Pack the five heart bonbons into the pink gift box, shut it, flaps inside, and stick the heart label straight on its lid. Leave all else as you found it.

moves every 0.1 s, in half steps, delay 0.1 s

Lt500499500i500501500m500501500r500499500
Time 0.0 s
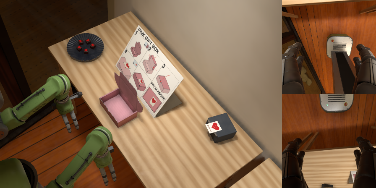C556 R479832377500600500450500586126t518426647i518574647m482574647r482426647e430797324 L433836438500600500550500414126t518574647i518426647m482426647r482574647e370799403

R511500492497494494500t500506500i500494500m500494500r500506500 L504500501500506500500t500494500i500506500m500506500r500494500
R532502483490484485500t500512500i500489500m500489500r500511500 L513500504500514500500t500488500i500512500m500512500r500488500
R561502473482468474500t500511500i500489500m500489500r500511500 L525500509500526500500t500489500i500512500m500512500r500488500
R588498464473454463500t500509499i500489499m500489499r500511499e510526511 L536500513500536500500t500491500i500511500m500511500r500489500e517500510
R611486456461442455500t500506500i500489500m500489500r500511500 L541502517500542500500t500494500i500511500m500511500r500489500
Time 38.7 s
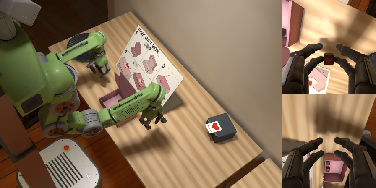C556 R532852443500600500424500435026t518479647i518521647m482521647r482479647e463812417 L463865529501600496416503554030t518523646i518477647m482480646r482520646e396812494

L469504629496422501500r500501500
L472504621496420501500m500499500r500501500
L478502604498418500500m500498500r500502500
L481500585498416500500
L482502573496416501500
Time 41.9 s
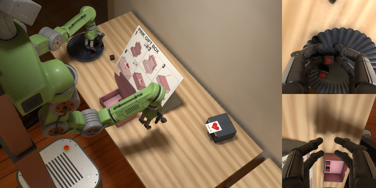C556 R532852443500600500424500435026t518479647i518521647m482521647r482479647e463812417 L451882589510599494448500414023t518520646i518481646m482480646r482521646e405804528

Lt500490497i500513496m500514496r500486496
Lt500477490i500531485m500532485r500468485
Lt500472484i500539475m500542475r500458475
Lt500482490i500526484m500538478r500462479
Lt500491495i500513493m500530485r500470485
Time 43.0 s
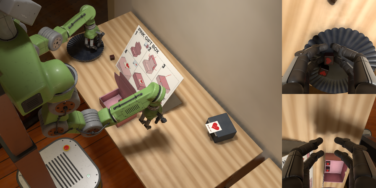C556 R532852443500600500424500435026t518479647i518521647m482521647r482479647e463812417 L451878589510599494448500415016t518518646i518486645m482481646r482519646e405803526

L510438438500540500500t500484493i500521489m500526488r500474488
L515460415500560500500t500485493i500521489m500528486r500472486
L518482409498574502500t500492496i500511494m500526487r500475488
L517490417498580502500t500498499i500502499m500519492r500481492
L515496421498582500500t500505502i500493503m500509497r500491497
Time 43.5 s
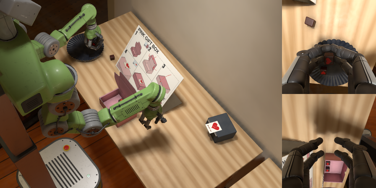C556 R532852443500600500424500435026t518479647i518521647m482521647r482479647e463812417 L454867573507599492419501441000t518508642i518497640m482483646r482518645e403803516

L515498419498582500500t500510504i500487506m500502500r500498500
L517496405498580500500t500508503i500489504m500503499r500497499
L519494390498578502500t500499500i500501500m500512496r500488496
L521496376498576502500t500489496i500515493m500522491r500478491
L524496369498572500500t500482492i500524487m500530485r500470485
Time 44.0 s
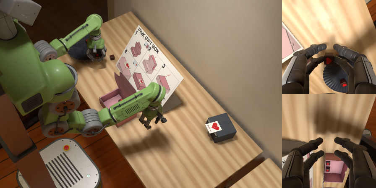C556 R532852443500600500424500435026t518479647i518521647m482521647r482479647e463812417 L458866550500599490400500508014t518516645i518487644m482482646r482519646e401806504

L526496369498568500500t500487494i500517491m500528486r500472487
L531496371498562500500t500494497i500508496m500524488r500476489
L534496378498552500500t500502501i500498502m500515495r500486495
L540498383498542500500t500509503i500489505m500504499r500496499
L545500389498532500500t500510503i500487505m500502499r500498499
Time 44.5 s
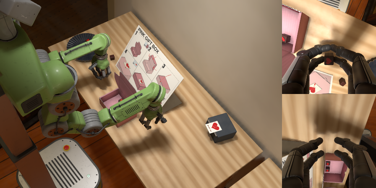C556 R532852443500600500424500435026t518479647i518521647m482521647r482479647e463812417 L467864514493600493423500564000t518510643i518496641m482483646r482518646e399807491

L550500394498524500500t500507502i500490503m500503499r500496499
L553498400498518500500t500497499i500502499m500511496r500489496
L553498402498514500500t500488495i500516493m500522491r500479491
L553498404498512498500t500480490i500527485m500533483r500467483
L553500404498512498500t500484492
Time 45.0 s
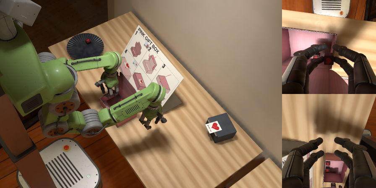C556 R532852443500600500424500435026t518479647i518521647m482521647r482479647e463812417 L480865488491599494437499578000t518510642i518495641m482483646r482518645e410805486

L547498415498510498500t500492496i500512493m500529485r500471486
L535498435498508498500t500499500i500503500m500520492r500481493
L519498461t500506502i500493503m500510496r500490497
L506498485t500511504i500486506m500502500r500498500
L500498498t500508503i500488504m500503499r500496499
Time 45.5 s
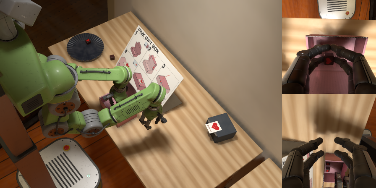C556 R532852443500600500424500435026t518479647i518521647m482521647r482479647e463812417 L489865471490599494443499582000t518510642i518496641m482483646r482518646e418802481

Lt500499500i500501500m500513496r500487496
Lt500487495i500517492m500523490r500477490
Lt500480491i500527485m500533483r500468483
L499502506t500487494i500519490m500530485r500470485
L497512523503502495500t500496498i500506497m500523489r500477490
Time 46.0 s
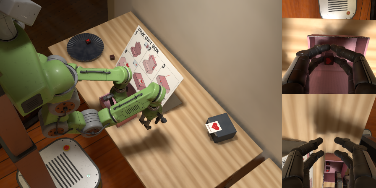C556 R532852443500600500424500435026t518479647i518521647m482521647r482479647e463812417 L490865471491599494443500582000t518508642i518497640m482483646r482518646e418802481

L497526539507502491500t500503501i500497502m500514495r500487496
L496542541507500491500t500510503i500487505m500503499r500497499
L497552535505500491500i500487505m500502499r500498499
L497558519t500504501i500494502m500507497r500493497
L499556506t500493498i500508497m500517494r500483494
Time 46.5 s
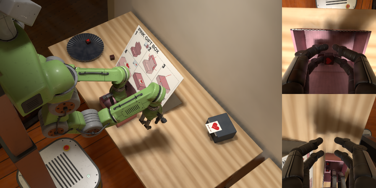C556 R532852443500600500424500435026t518479647i518521647m482521647r482479647e463812417 L490875480497600498443500582014t518517645i518487645m482481646r482519646e415809483

L498544500t500483493i500522489m500528487r500472487
L498530498t500478489i500529482m500537479r500463480
L498514498t500486493i500519488m500534481r500466482
Lt500494497i500510495m500527487r500473488
Lt500501500i500501500m500517493r500483493
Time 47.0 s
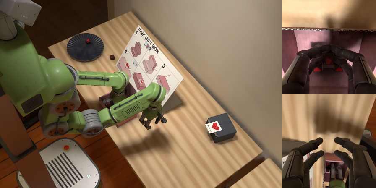C556 R532852443500600500424500435026t518479647i518521647m482521647r482479647e463812417 L490883480497600498443500582000t518508641i518497640m482484645r482518645e415810483

Lt500507503i500491504m500507498r500492498
Lt500511504i500486506m500502500r500498500
Li500486505m500501500r500499500
Lt500509502i500487503m500498500r500502500
Lt500509501i500488501m500494500r500505500
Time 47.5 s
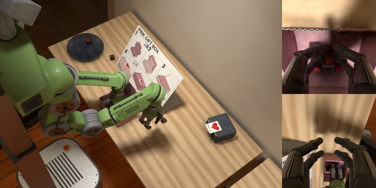C556 R532852443500600500424500435026t518479647i518521647m482521647r482479647e463812417 L490883480497600498443500582016t518518645i518486645m482481646r482519646e415811483

Li500490501m500493500r500506500
hold
hold
Li500499500
Lt500499500
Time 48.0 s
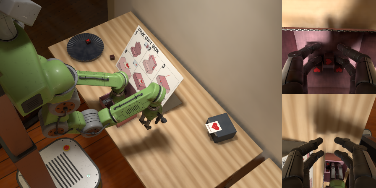C556 R532852443500600500424500435026t518479647i518521647m482521647r482479647e463812417 L490883480497600498443500582036t518526646i518474647m482474646r482526646e415811483

Li500501500
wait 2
L498486500
L498466500
L496440503
L493418505
L478424527
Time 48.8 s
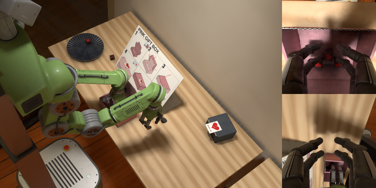C556 R532852443500600500424500435026t518479647i518521647m482521647r482479647e463812417 L490877480498600498443500582035t518526646i518474646m482474646r482526646e414809483

L452450563
L430476592500502502500
L423488603
L426496607500504502500
L432500610500504502500
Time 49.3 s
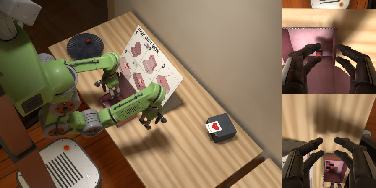C556 R532852443500600500424500435026t518479647i518521647m482521647r482479647e463812417 L476865499498600498444501583035t518526646i518474646m482474646r482526646e400808488

L449500616500506502500
Re500498500 L468502621502508502500e508512531
L489504627502510502500
L504506629502512502500
L513504627502516502500
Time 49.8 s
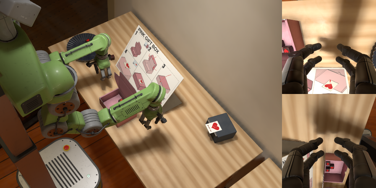C556 R532852443500600500424500435026t518479647i518521647m482521647r482479647e463812417 L468865527497600497449501586035t518526646i518474646m482474646r482526646e400810495

L515506627502518502500
L517506623502520500500
L516508617502520500500
L514508599502516500500
L508508576502512500500
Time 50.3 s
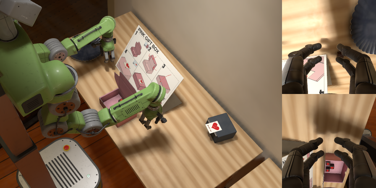C556 R532852443500600500424500435026t518479647i518521647m482521647r482479647e463812417 L472868561495600497465501594035t518526646i518474646m482474646r482526646e417804516

L504506544
L500502518
hold
L498498498
Le502488500
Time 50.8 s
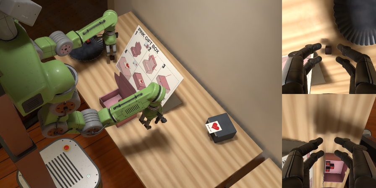C556 R532852443500600500424500435026t518479647i518521647m482521647r482479647e463812416 L474869569495600498469500595035t518526646i518474646m482474646r482526646e419803519

L500514500
L500536500502502500500
L498552498
L500552498
L500546498
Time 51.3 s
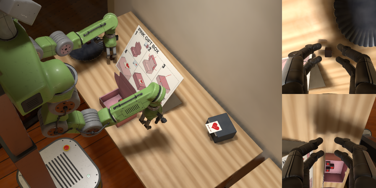C556 R532852443500600500424500435026t518479647i518521647m482521647r482479647e463812416 L474875569495600499470500595035t518526646i518474646m482474646r482526646e419803520

L498534498
L498520500
L498508498
hold
hold
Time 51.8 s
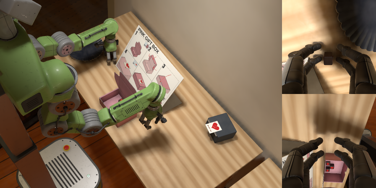C556 R532852443500600500424500435026t518479647i518521647m482521647r482479647e462812416 L474883569495600499470500595035t518526646i518474646m482474646r482526646e420805520

hold
Lt500496500i500505500m500504500r500496500
hold
Lt500496500i500505500m500504500r500496500
Lt500496500i500505500m500504500r500496500
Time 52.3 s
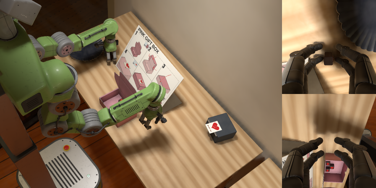C556 R532852443500600500424500435026t518479647i518521647m482521647r482479647e462812416 L474883569495600499470499595028t518522646i518478647m482477646r482523646e420805520

Lt500496500i500504500m500504500r500496500
Lt500496500m500504500r500496500
Lt500498499i500504499m500504499r500496499
Lt500490497i500515495m500514495r500486495
Lt500484493i500524489m500523490r500477490
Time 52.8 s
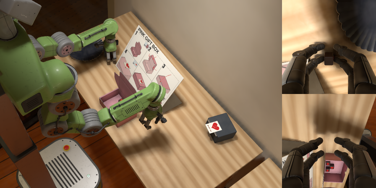C556 R532852443500600500424500435026t518479647i518521647m482521647r482479647e462812416 L474883569495600499470499595018t518517646i518484646m482481646r482518646e420805520

Lt500486494m500523490r500477490
Lt500508503i500489504m500500501r500500501
L498496500t500509504m500499502r500501502
L498484500
L498466498
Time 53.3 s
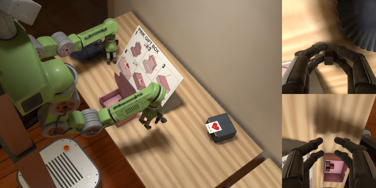C556 R532852443500600500424500435026t518479647i518521647m482521647r482479647e462812416 L474883569495600499470499595013t518515646i518487645m482481647r482518647e420805520

L496444484m500502500
L493426463500498500500
L486432427498490500500r500498499
L481452392498480500500m500503499
L476474368498476502500
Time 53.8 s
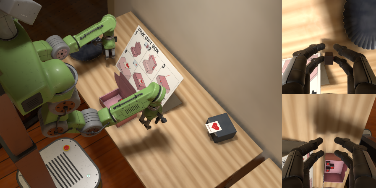C556 R532852443500600500424500435026t518479647i518521647m482521647r482479647e462812416 L472868556496600499463499593018t518517646i518483646m482482648r482518647e412805510

L477486362498478502500r500497499
L479494362496482501500m500503498e448512432
L481496363496484501500e450510442
L492496366496486503500
L506498370498490502500
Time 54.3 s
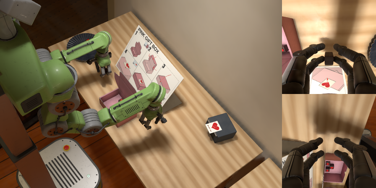C556 R532852443500600500424500435026t518479647i518521647m482521647r482479647e463811417 L467865524496600499449499586018t518517646i518483646m482482647r482518647e400808495

L526500377498492500500m500503499r500496498
L539500386
L550498392496496501500m500504499
L554498396r500496499
L557500397
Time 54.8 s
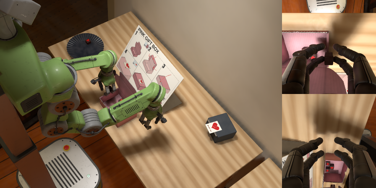C556 R532852443500600500424500435026t518479647i518521647m482521647r482479647e463811417 L478865492495600498445499583018t518517646i518483646m482482646r482518646e404805486

L555500400498498498500
L548498411
L539498428r500495499
L522500455m500505499
L507498481
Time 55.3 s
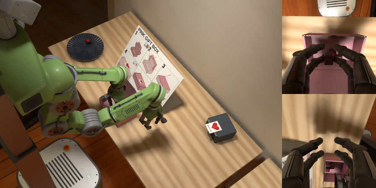C556 R532852443500600500424500435026t518479647i518521647m482521647r482479647e462811417 L489865471496600498444500583018t518517646i518483646m482482647r482517647e415802481

L499498496
hold
hold
L498510500500498500500
L498530500r500495498
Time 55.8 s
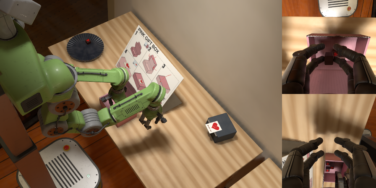C556 R532852443500600500424500435026t518479647i518521647m482521647r482479647e462811417 L489865471496600497444500583018t518517646i518483646m482482647r482518647e415802481

L496546501
L494556499m500506498
L492556497r500495498
L494548497
L494536499
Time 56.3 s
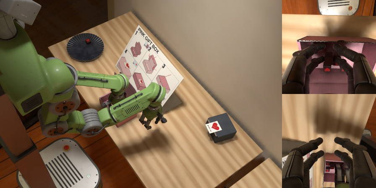C556 R532852443500600500424500435026t518479647i518521647m482521647r482479647e463811416 L489879470495600497443500582018t518517646i518483646m482483647r482517646e415807480

L496528499
L498518498
L498506500r500494498
Lm500506499r500494499
hold
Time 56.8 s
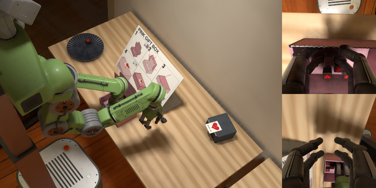C556 R532852443500600500424500435026t518479647i518521647m482521647r482479647e463811417 L489883470496600497443500582018t518517646i518483646m482483647r482517647e415808480

Lt500501500i500499500m500505499r500495499
Lt500507500i500493500m500499499r500501499
Lm500498499r500502499
Lm500497499r500503499
L498500500m500497499r500504500
Lm500496500
Lm500497501r500503501
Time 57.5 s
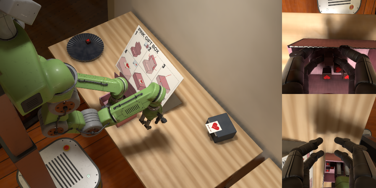C556 R532852443500600500424500435026t518479647i518521647m482521647r482479647e463811417 L489883470496600497443500582031t518524646i518477646m482480646r482521646e415808480

hold
Lm500499501
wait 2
L498478500
L498454500
L496428503e494486501
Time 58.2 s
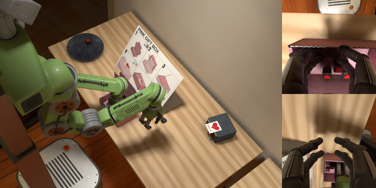C556 R532852443500600500424500435026t518479647i518521647m482521647r482479647e463811417 L488882470496600497443500582031t518524646i518476646m482477647r482523647e415808480

L490418514
L477432550
L460462588
L449484612
L446494619
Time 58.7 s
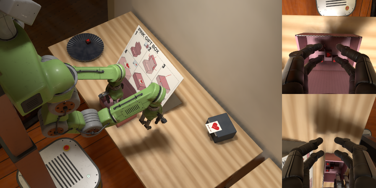C556 R532852443500600501424500435026t518479647i518521647m482521647r482479647e463811417 L484866480497600497443501582031t518524646i518476646m482477647r482523647e409805484

L446498620
L446498619502498500500
L446500619
L446500620
L448502620
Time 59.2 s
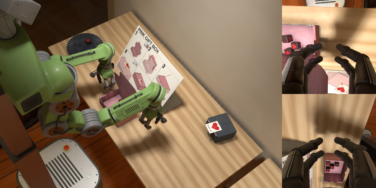C556 R532852443500600500424500435026t518479647i518521647m482521647r482479647e463811417 L471865510497600497442501582031t518524646i518476646m482477647r482523647e399806490

L448504620504498499500
L448504620
Re500498500 L448504620e503512536
L448504620
L448504620504498499500
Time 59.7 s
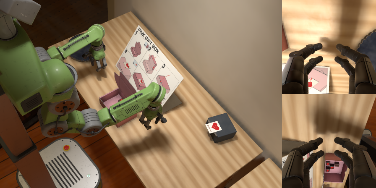C556 R532852443500600500424500435026t518479647i518521647m482521647r482479647e462811416 L459866542498600497442501581031t518524646i518476646m482477647r482523647e398808498

L448502620
L446504620504498499500
L448502620504498497500
L447504616504496497500
L451504612
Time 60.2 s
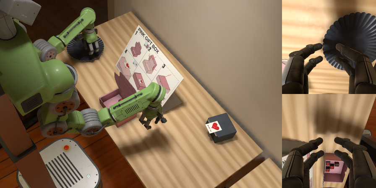C556 R532852443500600500424500435026t518479647i518521647m482521647r482479647e462811416 L446867573499600498441501580031t518524646i518476646m482477647r482523647e400808512

L454504603504498499500
L463500584
L474500560504498499500
L484500532
hold
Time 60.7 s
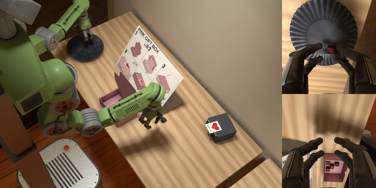C556 R532852443500600500424500435026t518479647i518521647m482521647r482479647e462811416 L436868597500600499439501579031t518524646i518476646m482477647r482523647e401803528

L498498498
hold
hold
hold
L500500498
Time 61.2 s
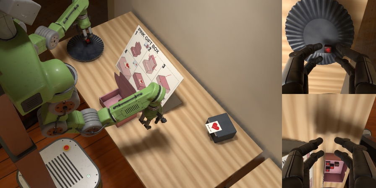C556 R532852443500600500424500435026t518479647i518521647m482521647r482479647e462811416 L435868598500600500439500579031t518524646i518476646m482477647r482523647e401803529

hold
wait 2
L499522496500502498500t500504500i500496500m500495500r500505500
L501544496500504498500
L500554498
L502550500
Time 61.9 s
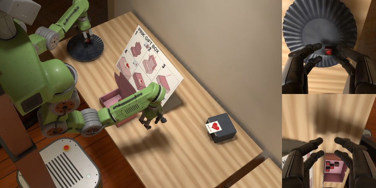C556 R532852443500600500424500435026t518479647i518521647m482521647r482479647e462811416 L436874598500600500440501580038t518527647i518473646m482473647r482527647e401805529

L500542498
L500528498
L498514498
hold
hold
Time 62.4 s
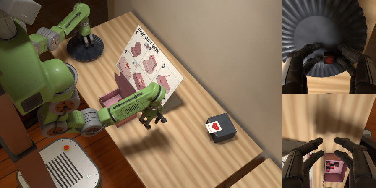C556 R532852443500600500424500435026t518479647i518521647m482521647r482479647e462811416 L436883598500600500440500580039t518528647i518473646m482472647r482528647e401807529

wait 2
Lt500497500i500502500m500503500r500497500
Lt500495500i500504500m500506500r500495500
hold
Lt500495500i500504500m500506500r500495500
Lt500495500i500504500m500506500r500495500
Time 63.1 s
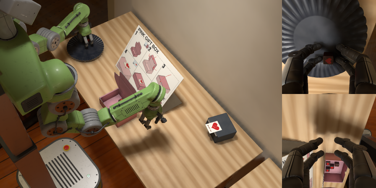C556 R532852443500600500424500435026t518479647i518521647m482521647r482479647e462811416 L436882598501600500440500580032t518523646i518475646m482476647r482524647e401807529

Li500504500r500495500
Li500504500
Lt500497499i500505499m500507498r500494498
Lt500493497i500511496m500514495r500487495
L500498498t500500501i500501500m500502499r500498499
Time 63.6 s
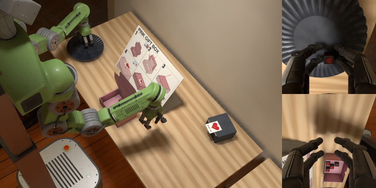C556 R532852443500600500424500435026t518479647i518521647m482521647r482479647e462811416 L436882598501600500440500580021t518518646i518481646m482480647r482520647e401807529

L500494498t500502501r500498500
L500482498
L499466496
L504444485m500503499r500497500
L512430468
